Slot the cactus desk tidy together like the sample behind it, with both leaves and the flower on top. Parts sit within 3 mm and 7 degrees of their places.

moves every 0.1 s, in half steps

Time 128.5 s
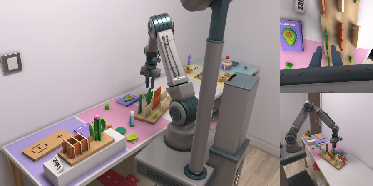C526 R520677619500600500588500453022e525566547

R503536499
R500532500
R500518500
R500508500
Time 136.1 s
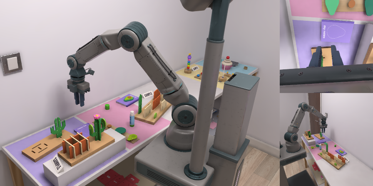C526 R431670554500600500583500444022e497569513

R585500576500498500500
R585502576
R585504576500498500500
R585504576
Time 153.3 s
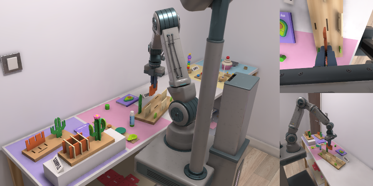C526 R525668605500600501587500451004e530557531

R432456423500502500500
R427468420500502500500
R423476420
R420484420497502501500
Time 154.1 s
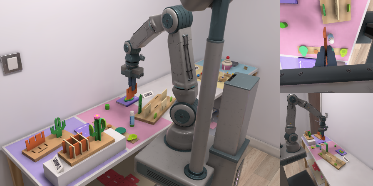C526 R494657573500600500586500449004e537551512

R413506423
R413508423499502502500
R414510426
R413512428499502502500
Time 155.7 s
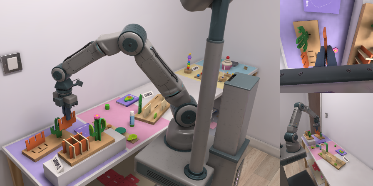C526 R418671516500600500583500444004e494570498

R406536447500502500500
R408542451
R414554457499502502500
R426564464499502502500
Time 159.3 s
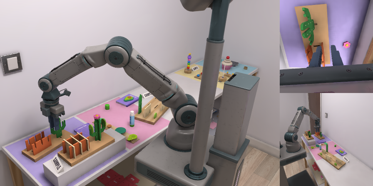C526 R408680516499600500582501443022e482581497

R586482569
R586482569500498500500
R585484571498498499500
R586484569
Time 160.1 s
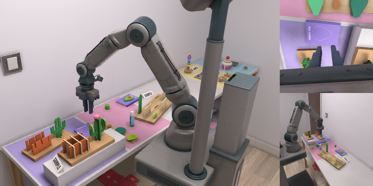C526 R441675542500600500584500446022e504563509

R585488568
R586488569501496498500
R585488571
R585488571
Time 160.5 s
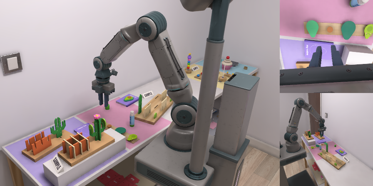C526 R461672558500600501586500448022e513559513

R585488571498498499500
R586488569
R586490569501496498500
R585490571
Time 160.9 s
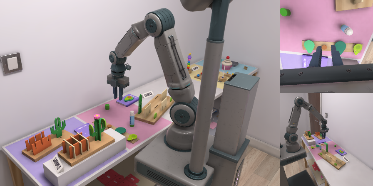C526 R478670572500600500587500450022e521557518

R585492571
R585494571500498500500
R586494569
R585496568500496500500
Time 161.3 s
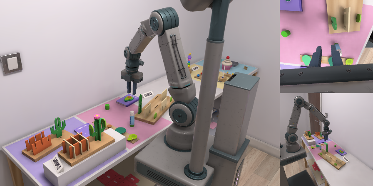C526 R496668586500600500587500451022e526556523

R581500566
R564508553
R542514535
R518512516
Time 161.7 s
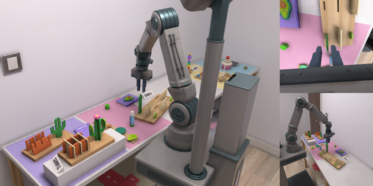C526 R508670596500600500588500452022e527557529

R507504504
hold
hold
hold
hold
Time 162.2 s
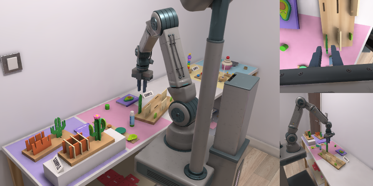C526 R508670596500600500588500452022e527557529

R499520502
R501540503
R502552501
R500546500
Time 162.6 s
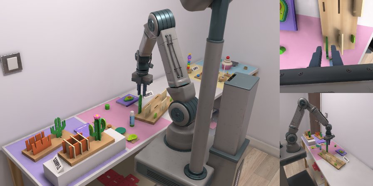C526 R508677596500600500588500452022e525559532

R501530498
hold
hold
R500498500500500500478
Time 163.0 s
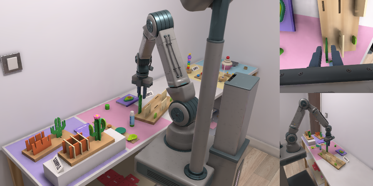C526 R508680596500600500588500452022e523561534

hold
hold
R500500500
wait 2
R498476499500496500500
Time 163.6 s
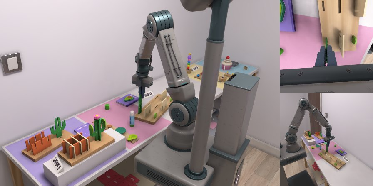C526 R508680596500600500588500452004e523561534

R491452495500490500500
R468434480500480500500
R442434464500470500500
R421444454501466498500
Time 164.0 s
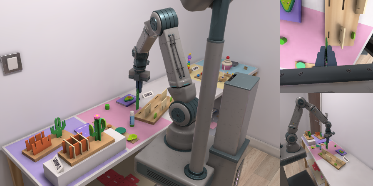C526 R502669593500600500593500464004e527557527

R415456448500464500500
R410468445498464499500
R410470445498464499500
R407474445500466500500
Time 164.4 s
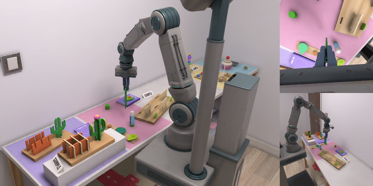C526 R486662583501600500599499485004e526556521

R407476445499466502500
R406478442499466502500
R406478442500464500500
R406478442500464500500
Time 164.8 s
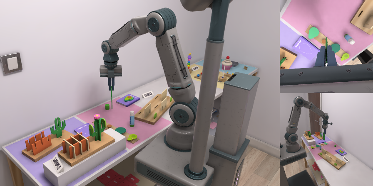C526 R465657571501600501599499513004e522556518

R408478443500464500500
R407480445499466502500
R407480445499466502500
R408482443500466500500
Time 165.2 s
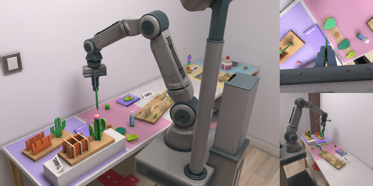C526 R446652559501600500593499537004e515559517

R406482442500464500500
R406484442500464500500
R405484444499466502500
R405486444499466502500
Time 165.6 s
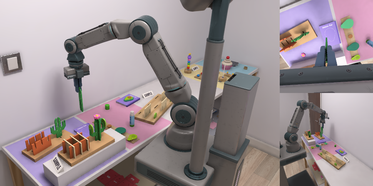C526 R429649549501600501583499556004e504564516

R405486444499466502500
R407490445500466500500
R413496447500466500500
R432506458500474500500
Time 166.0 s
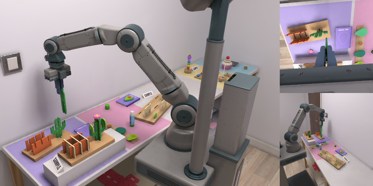C526 R408647537501600501564499576004e492573515

R454512472499482502500
R478510486
hold
hold
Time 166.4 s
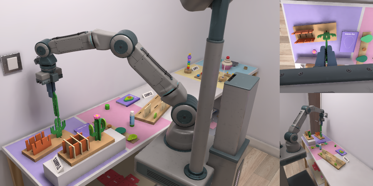C526 R402649533501600500558499581004e487578515

hold
hold
hold
R499508502
R497516501
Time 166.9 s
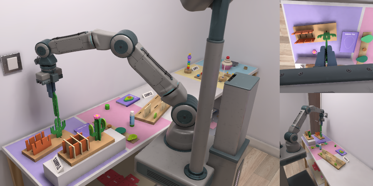C526 R401649533500600500558500581004e487578515

R499522502
R500522500
R500532500
R500542500
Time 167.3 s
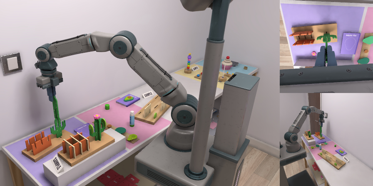C526 R401655533500600500558500581004e486579515

R500548500
R502548501
R500548500
R500548500
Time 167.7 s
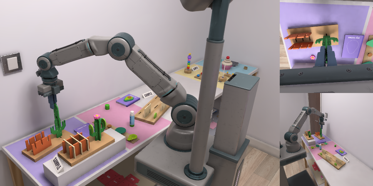C526 R401665533500600500558500581004e484581515

R500546500
R502548501
R500546500
R501546498
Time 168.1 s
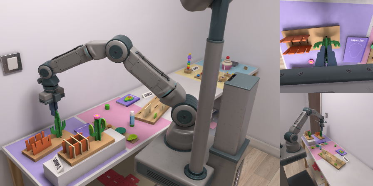C526 R401675533500600500558500581004e482583516

R500534500
R500522500
R500512500
R500512500
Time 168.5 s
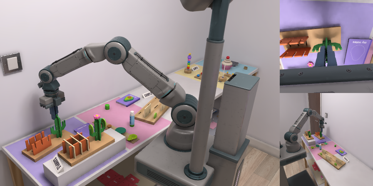C526 R401679533500600500558500581004e480585516

R500510500
R502508501
hold
hold
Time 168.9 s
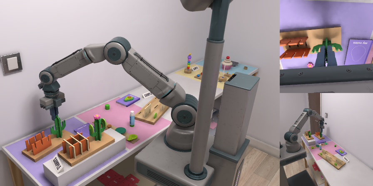C526 R401680533500600500558500581004e480585516

R500502500501500498510
hold
hold
hold
hold
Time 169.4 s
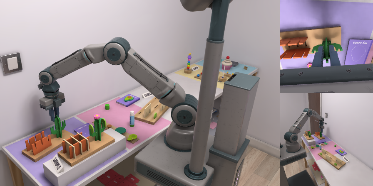C526 R401681533501600501558499581014e480586516

hold
R500472500
R505446503500502500508
R531430514499514502500
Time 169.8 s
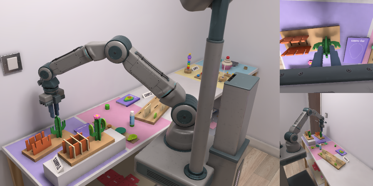C526 R402674533501600501559499581022e481584516

R561438530500526500500
R589458543500534500500
R600480547500536500500
R605494550500536500500
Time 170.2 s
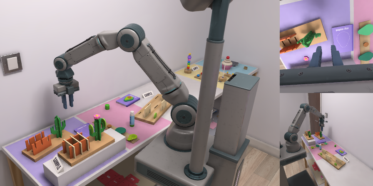C526 R420667541500600501576500565022e494572516

R607500552500536500500
R607504552500536500500
R607506552501536498500
R605506550499536497500
